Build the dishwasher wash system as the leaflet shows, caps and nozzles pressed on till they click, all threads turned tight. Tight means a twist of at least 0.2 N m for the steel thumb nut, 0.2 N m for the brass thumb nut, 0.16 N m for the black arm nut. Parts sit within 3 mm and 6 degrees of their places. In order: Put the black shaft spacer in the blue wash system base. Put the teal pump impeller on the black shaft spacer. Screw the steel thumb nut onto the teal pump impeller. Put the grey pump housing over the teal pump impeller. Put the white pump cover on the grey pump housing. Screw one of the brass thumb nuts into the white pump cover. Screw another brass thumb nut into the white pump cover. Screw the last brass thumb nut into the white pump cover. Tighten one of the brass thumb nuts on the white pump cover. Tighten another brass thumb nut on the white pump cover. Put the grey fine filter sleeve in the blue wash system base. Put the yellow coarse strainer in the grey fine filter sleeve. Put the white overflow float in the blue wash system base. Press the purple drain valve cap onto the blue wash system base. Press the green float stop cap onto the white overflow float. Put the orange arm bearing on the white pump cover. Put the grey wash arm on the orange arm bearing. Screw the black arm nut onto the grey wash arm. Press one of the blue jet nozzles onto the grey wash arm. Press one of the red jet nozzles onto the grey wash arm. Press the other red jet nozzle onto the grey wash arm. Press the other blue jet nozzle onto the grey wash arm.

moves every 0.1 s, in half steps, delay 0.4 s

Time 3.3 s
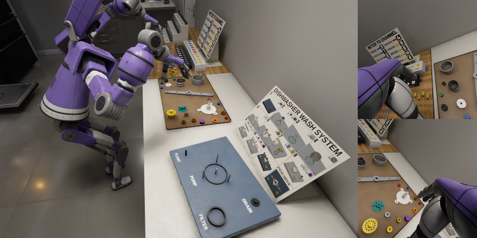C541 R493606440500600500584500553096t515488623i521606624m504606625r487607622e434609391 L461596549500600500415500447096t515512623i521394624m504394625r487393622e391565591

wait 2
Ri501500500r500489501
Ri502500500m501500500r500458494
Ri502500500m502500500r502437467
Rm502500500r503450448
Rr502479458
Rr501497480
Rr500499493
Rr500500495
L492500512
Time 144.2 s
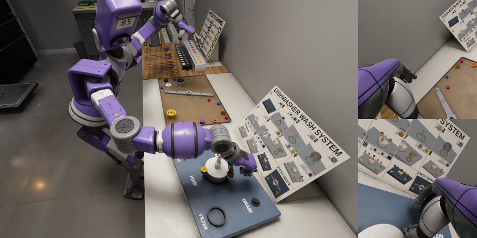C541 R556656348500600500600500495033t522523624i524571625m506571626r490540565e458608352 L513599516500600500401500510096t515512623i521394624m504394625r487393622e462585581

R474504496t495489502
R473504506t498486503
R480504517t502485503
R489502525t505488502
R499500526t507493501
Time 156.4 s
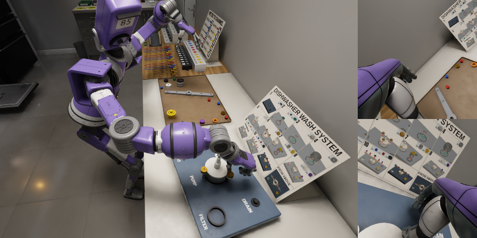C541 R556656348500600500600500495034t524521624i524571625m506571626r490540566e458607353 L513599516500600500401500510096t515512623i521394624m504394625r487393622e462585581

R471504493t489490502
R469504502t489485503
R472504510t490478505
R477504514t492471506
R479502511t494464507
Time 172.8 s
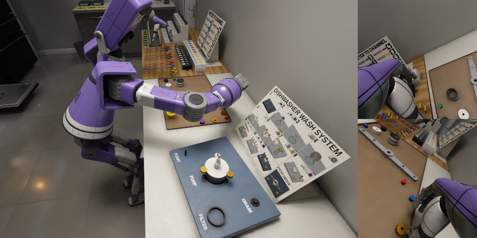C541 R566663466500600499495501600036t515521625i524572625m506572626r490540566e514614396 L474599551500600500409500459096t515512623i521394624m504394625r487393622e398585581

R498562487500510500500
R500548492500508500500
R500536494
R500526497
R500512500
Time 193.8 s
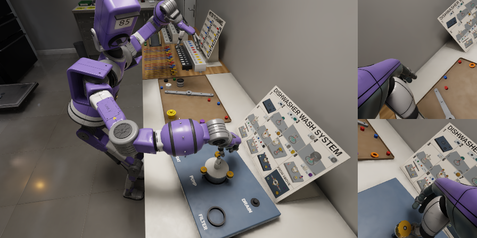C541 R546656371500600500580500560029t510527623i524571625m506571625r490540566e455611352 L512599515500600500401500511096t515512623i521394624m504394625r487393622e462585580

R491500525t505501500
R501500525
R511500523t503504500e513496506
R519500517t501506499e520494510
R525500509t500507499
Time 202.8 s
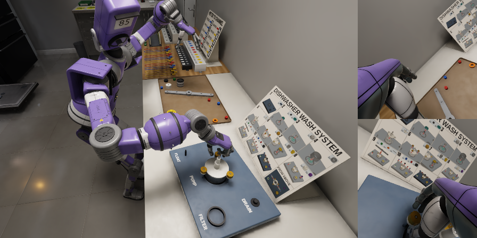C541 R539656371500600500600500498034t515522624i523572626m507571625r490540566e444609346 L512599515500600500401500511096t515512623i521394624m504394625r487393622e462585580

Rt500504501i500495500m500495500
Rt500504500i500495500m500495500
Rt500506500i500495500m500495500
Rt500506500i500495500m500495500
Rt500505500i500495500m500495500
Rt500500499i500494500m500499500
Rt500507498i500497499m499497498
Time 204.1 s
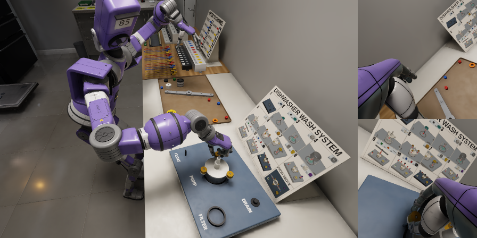C541 R539656370500600500600500498018t515530624i524562625m506563625r490540565e444609346 L512599515500600500401500511096t515512623i521394624m504394625r487393622e462585580

R507500498500530500500t504525491i499490496m499490496r500500497e516492506
R505500497500530500500t505528489i498489496m499489495
R504498496499530499500t507532487m499487494r500501497
R504498496499532499500i498490496
R504498496500532500500t510531488
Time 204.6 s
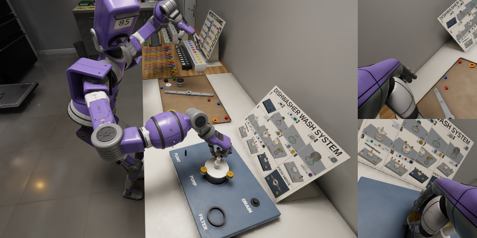C541 R539656371500600500598500481016t513530624i523560625m507562625r490540560e446609347 L512599515500600500401500511096t515512623i521394624m504394625r487393622e462585580

R504498493500532500500r500501499
R503498494499532499500
R503498494499532499500
R503500494500532500500t512531487r499501499
R503500494500532500500
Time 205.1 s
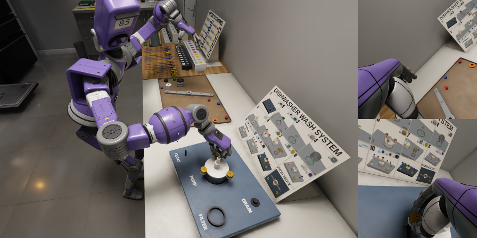C541 R540656371500600500589500455015t510530624i524559624m506562625r490541557e450609348 L512599515500600500401500511096t515512623i521394624m504394625r487393622e462585580

R501498493499532499500t513531487
R501498493499532499500
R501498493500532500500
R503498494500522500500t513531487i497489496
hold
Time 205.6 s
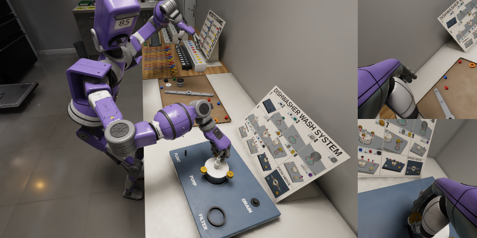C541 R540656371500600500573500432015t510530624i524559624m506562625r489543556e455610351 L512599515500600500401500511096t515512623i521394624m504394625r487393622e462585580

hold
R498500496500498500500t511524492i498492497m499490496
R496498499500494500500t504508498i499497499m500497499
Rt500499500i500500499m500501500
R499496499499496501500t500498500i500501500
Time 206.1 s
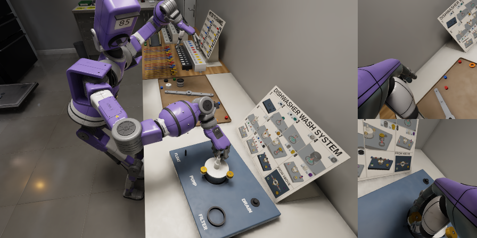C541 R540656370500600500561500421015t511530624i524559625m506562625r489543556e458611353 L512599515500600500401500511096t515512623i521394624m504394625r487393622e462585580

R499496499499472501500t500498500i500501500m500501500
R499496499500444500500t500498500i500501500m500502500e457490473
R497498500500426500500t501495500i500505500m500505500r500499502
R499500501501422501500t502494500i499509500m500507500r500499505
R500500500503418500500t503496500i499509500r501497506
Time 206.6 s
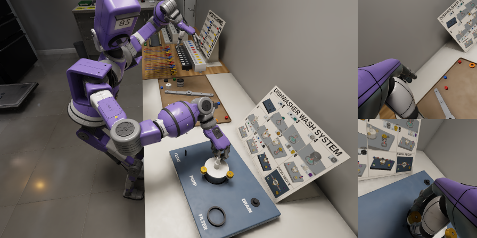C541 R539656370500600499566500425020t511528624i524562625m506564625r489543556e455610352 L512599515500600500401500511096t515512623i521394624m504394625r487393622e462585580

R501500499501424499500i500504500r501498507
R501502499501452499500t502500500
R500504500r500500503
Rr500500502
R500502500500500500500
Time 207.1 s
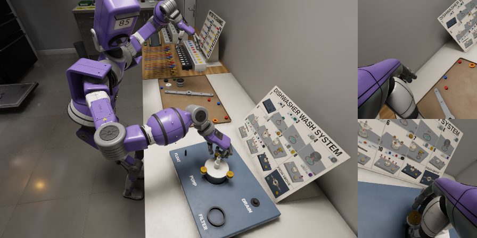C541 R539655370499600499599501484034t513522624i524572625m506571625r490541561e445609346 L512599515500600500401500511096t515512623i521394624m504394625r487393622e462585580

R500500500
hold
Rt500502500i500498500m500497500
Rt500504500i500496500m500495500
Rt500504500m500495500
Rt500504500i500496500m500495500
Rt500504500i500496500m500495500
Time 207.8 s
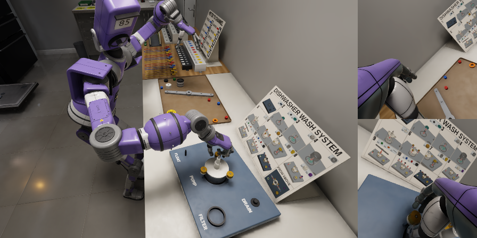C541 R539656370500600500600500498034t515522624i524571625m506571625r490540566e444609346 L512599515500600500401500511096t515512623i521394624m504394625r487393622e462585580

Ri500496500m500495500
Rt500504500i500496500m500495500
Rt500499500i500496500m500500499
Ri500496500
Rt501507498i499498499m500495498
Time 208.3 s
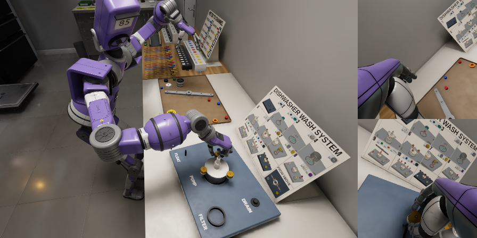C541 R539656370500600500600500498022t515528624i524566625m506564626r490540566e444609346 L512599515500600500401500511096t515512623i521394624m504394625r487393622e462585580

Rt502518495i498493497m500489496r500500498
Rt502522494i498491497m500488496r500500497
R500500500500502500500r500500497
R503500500500512500500r500500497e504492501
R503500500500524500500i498491497r500500497
R506500500500530500500t502521493i498491497m499488495r500500497
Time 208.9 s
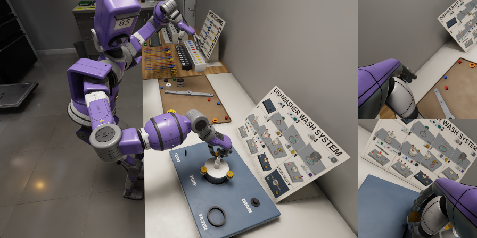C541 R539656370500600500600500498017t515530624i524562625m506562625r490540565e444609346 L512599515500600500401500511096t515512623i521394624m504394625r487393622e462585580

R507500498500530500500t503520493i498492497m499489495r500500497
R505500497499530499500t504524491i499492497m499488494r500501497
R503500497499532499500t506527490i499492497m499487494
R503500497500530500500t508531488i498491497m499486494r500501498
R504500496500532500500r500501499
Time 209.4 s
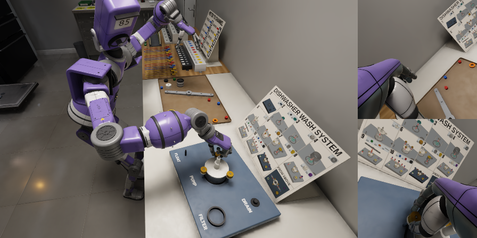C541 R539656371499600500598501481016t513529624i523560625m506561625r490540560e446609347 L512599515500600500401500511096t515512623i521394624m504394625r487393622e462585580

R503500494499532499500t510530488i498492497m499485493r500501499
R503500494499532499500t512530488r500501499
R501500493500532500500
R501500496500532500500t514530488r500501499
R504500498500530500500i498489496m499488494
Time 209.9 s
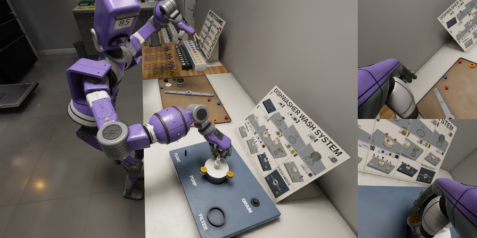C541 R540656371500600500589500454015t508529624i523558624m506561625r490542557e450610349 L512599515500600500401500511096t515512623i521394624m504394625r487393622e462585580

R504500498500530500500e525494514
R506500500500532500500
R506498500500530500500t515529489m501491496
R506498503501520499500
Rt516529488i497488495m501494497
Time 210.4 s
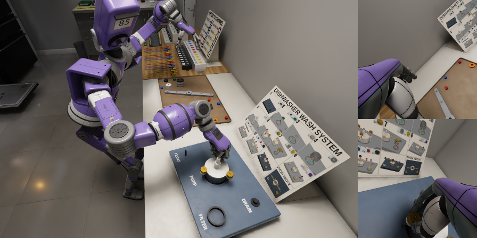C541 R539656370500600500573500432013t509531623i524560625m505557624r490543555e455610351 L512599515500600500401500511096t515512623i521394624m504394625r487393622e462585580

hold
hold
R506498505500496500500t509515496i499493498m499496498
R505498510500492500500t499500500i501500500m499500500
R503500508500492500500t500499500i500501500m500501500
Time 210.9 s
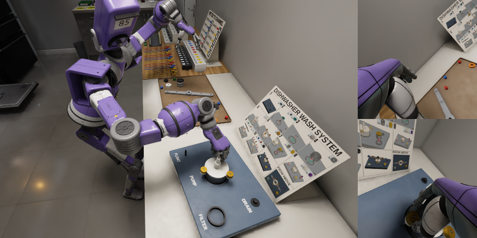C541 R539656369500600500560500420011t509531623i524560624m506555623r490543555e457610353 L512599514500600500401500511096t515512623i521394624m504394625r487393622e462585580

R502496507501494499500t500498500i500501500m501501500
R500476506t502498500i500501500m501501500
R500450503t501497500i500502500m500502500
R493424493500498500500t503493501i500508500m500511500r500498504
R479412479t504493500i500509500m500513500r500499505
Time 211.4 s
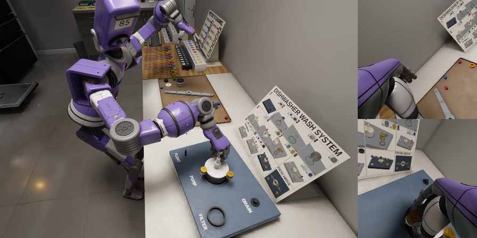C541 R539656370500600499563500423016t508530623i524563625m506558624r490543555e456610352 L512599514500600500401500511096t515512623i521394624m504394625r487393622e462585580

R462426458500496500500t504495501i500506500m500510501r500499505
R448450441t503498500r500499506
R444498437501496501500r500499505e427490464
R447538442500496503500t502500500r500499504
R461554457
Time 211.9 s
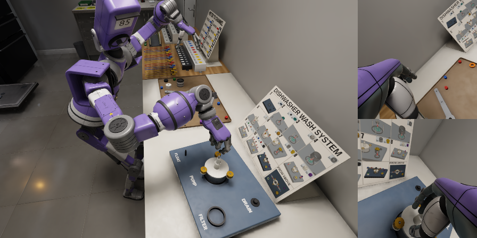C541 R534638365501600499565499424034t513522624i524572625m506571624r490542560e452604349 L512599515500600500401500511096t515512623i521394624m504394625r487393622e462585580

R474548472500498500500
R488530487
hold
hold
hold
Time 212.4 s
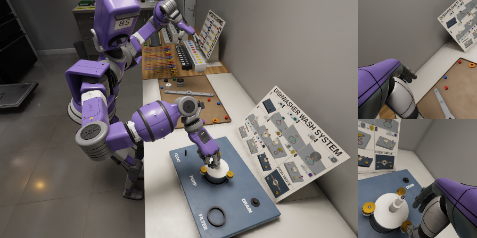C541 R523645352500600500567500426035t515521624i524572625m506572625r490540566e436604342 L512599515500600500401500511096t515512623i521394624m504394625r487393622e462585580

hold
Re499480499
Re500472500
Re500472500
Re500476500
Re499476499
R500500500e499474501 Le501500499
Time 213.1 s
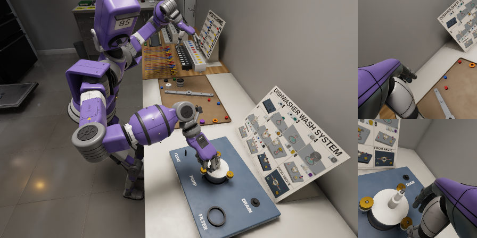C541 R522646352500600500567500426035t515521624i524572625m506572625r490540566e435603342 L512599515500600500401500511096t515512623i521394624m504394625r487393622e462585580

Re500472503 Le500500500
Re499470504
Re497470503
Re503470505
Re503472505
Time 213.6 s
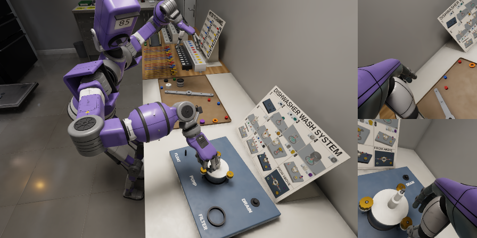C541 R522646352500600500567500426035t515521624i524572625m506572625r490540566e435595342 L512599515500600500401500511096t515512623i521394624m504394625r487393622e462585580

hold
hold
hold
R503522497t500502500i499500500m500499500
R505544494t500506499i499498500m500497499r500500499e507522498
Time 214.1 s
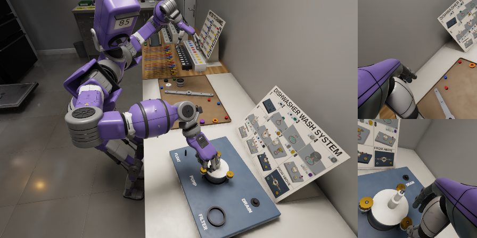C541 R522646352500600500567500426035t515521624i524572625m506572625r490540566e435588343 L512599515500600500401500511096t515512623i521394624m504394625r487393622e462585580

R504544496t500501500i499500500m500499500r500500501e507524498
R501532496t500505500i500497500m500498500r500500499e504520498
R504518496t500498501i500500501m500501501r500500501e501512499
R508512494t500498500e506512500
R517508496t500499500i500501500e513504504
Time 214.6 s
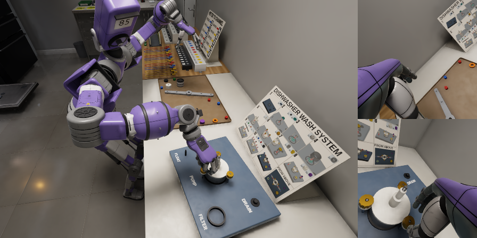C541 R523652351500600500567500426031t515525624i523571625m506570625r490540565e436591343 L512599515500600500401500511096t515512623i521394624m504394625r487393622e462585580

R523504502
R524500500t501504500
R525500493t502507500
R522500482t502509499
R513500474t500511499
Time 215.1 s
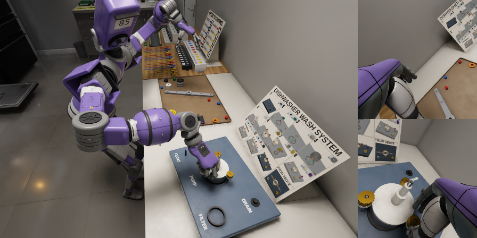C541 R525656350500600500567500426038t514518625i523571626m506571626r490540566e439593344 L512599515500600500401500511096t515512623i521394624m504394625r487393622e462585580

R501500469t498512498
R490500469t495510498
R479502476
R474502487t494500500
R475500501t496497501
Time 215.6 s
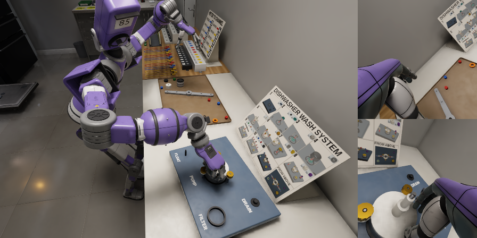C541 R530656348500600500567500426037t519519625i523571625m506571626r490540566e442593345 L512599515500600500401500511096t515512623i521394624m504394625r487393622e462585580

R475500510t497495501
R481500518t499494501
R490500523t501493501
R501500525t502494501
R510500525t504495501
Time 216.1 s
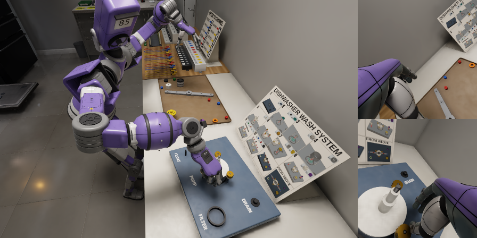C541 R525656344500600500567500426025t513530623i523571625m506571626r490540566e435595342 L512599514500600500401500511096t515512623i521394624m504394625r487393622e462585580

R520500520t505497501
R525500514t506500500e529486513
R526500501t505503500
R525500490t503504499
R517500481t501505499
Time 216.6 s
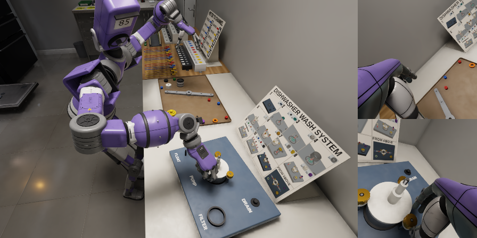C541 R523656349500600500567500426036t510520624i523571625m506571626r490540566e436595343 L512599515500600500401500511096t515512623i521394624m504394625r487393622e462585580

R511500475t499506499
R500500473t497505500
R490500472t495505500
R479502476
R472504486t492499500
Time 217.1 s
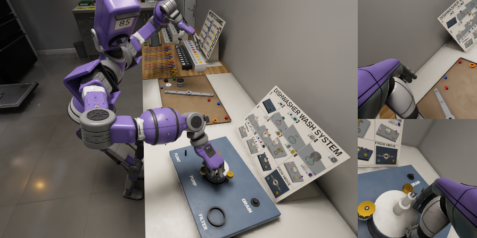C541 R530656349500600500567500426036t520520624i523571625m506571626r490540566e442593345 L512599515500600500401500511096t515512623i521394624m504394625r487393622e462585580

R470504497t491495500
R471502509t492492501
R480502520t495490501
R489500525t499492501
R497500527
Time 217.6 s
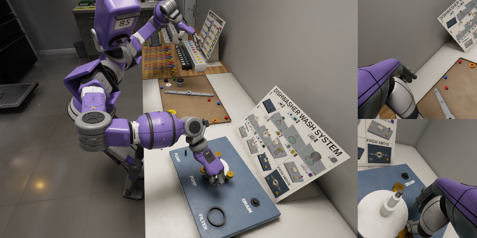C541 R527656343500600500567500426025t517531623i523571625m506571626r490540566e436594343 L512599514500600500401500511096t515512623i521394624m504394625r487393622e462585580

R503500527t502497501
R498502523t504500500
R492502515t504502500
Rt503503500
R497500503
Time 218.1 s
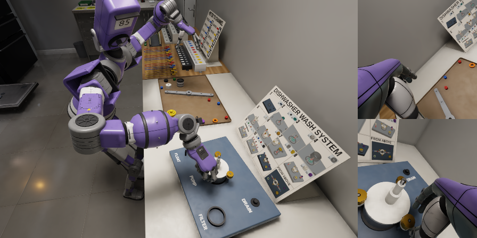C541 R523656349500600500567500426036t510520624i523571625m506571626r490540566e436594343 L512599515500600500401500511096t515512623i521394624m504394625r487393622e462585580

hold
hold
Rt500503500i500497500m500497500
Rt500506500i500495500m500494500
hold
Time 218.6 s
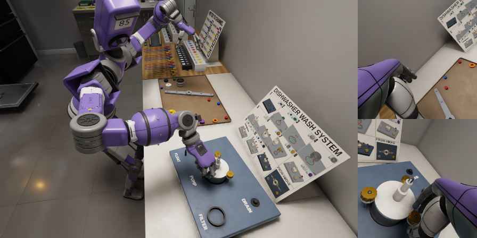C541 R522656352500600500567500426034t515522625i523571625m506571626r490540566e435595343 L512599515500600500401500511096t515512623i521394624m504394625r487393622e462585580

Rt500505500i500495500m500494500
Rt500505500i500495500m500494500
Rt500505500i500495500m500494500
Rt500500499i500497500m500499499
Rt501512496i499495498m500494497r500500499
R500502500t502523492i499490496m499489494r500500497
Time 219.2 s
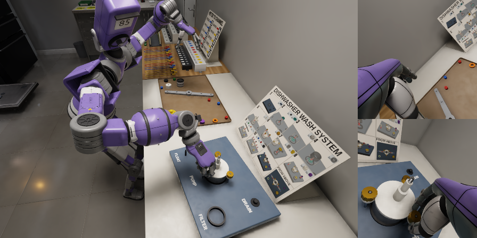C541 R522656352500600500567500426021t515528625i523565625m506564626r490540566e435595343 L512599515500600500401500511096t515512623i521394624m504394625r487393622e462585580

Rt503531488i498486495m499485493
R500500500500502500500r500500497
R501500499500512500500t503526490i498489496m500488495r500500497
R501500499500522500500t503524491r500500497e522490509
R501500496500528500500t503526490r500500497
R501500496500528500500t504529488i498487495m499486493r500500497
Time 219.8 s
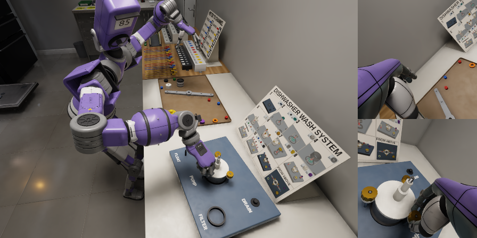C541 R522656352500600500567500426016t515531624i524562625m506561625r490540563e436595343 L512599515500600500401500511096t515512623i521394624m504394625r487393622e462585580

R501498496500528500500i498488496
R503498494500528500500t505529488r500501498
R503498494499528501500t506529488
R500498494497530500500
R500498494499530499500m501488495r500501499e522492512
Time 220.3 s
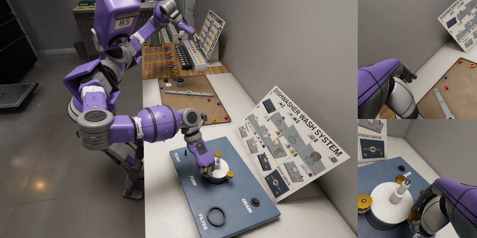C541 R522656352500600500548500412015t513531624i524561625m505561625r490540558e441593345 L512599515500600500401500511096t515512623i521394624m504394625r487393622e462585580

R500498494500528500500
R501498496500528500500
R501500496500530500500t507530488m499487494r499501499
R500498494499530499500
R500498494497530500500
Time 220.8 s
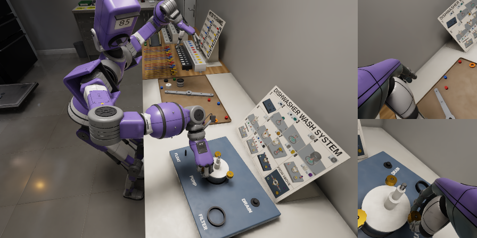C541 R522656352500600500524500403016t513530624i524561625m506561625r490542557e448591348 L512599515500600500401500511096t515512623i521394624m504394625r487393622e462585580

R500500494499528501500
R500500494500528500500e522496514
R500498494500530500500
R500498494499530499500
R498500496499530499500
